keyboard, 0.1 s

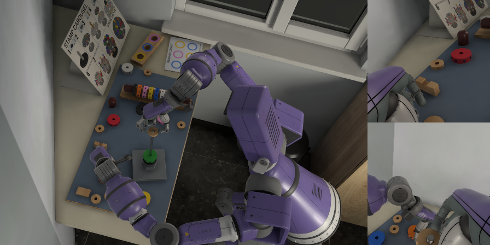R 42 1273 748, 1 94 -34, -100 0 -4, 19, tips 17 23 107, 17 69 108, 6 45 64, -10 43 56. L -112 1506 752, 25 94 23, 67 0 -74, 27, tips 16 -18 107, 16 -75 108, 6 -44 74, -10 -40 66. Base. Camera 1539, 10 84 53, 99 -12 0

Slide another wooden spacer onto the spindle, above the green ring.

R> f1 x15
